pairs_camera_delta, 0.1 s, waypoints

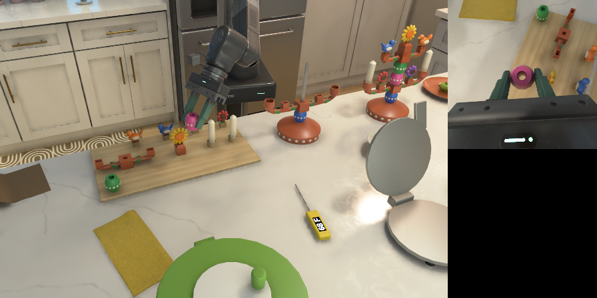R -84 -75 1035, -42 91 9, -74 -39 55, 41. Base. Camera 1613, 0 -81 -59

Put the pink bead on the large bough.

position x=+41 y=-36 z=+5 rotation rx=+0.1 ry=-2.1 rz=-2.2 grip=-40 | base forward=+0 left=+0 turn_left=+0.0
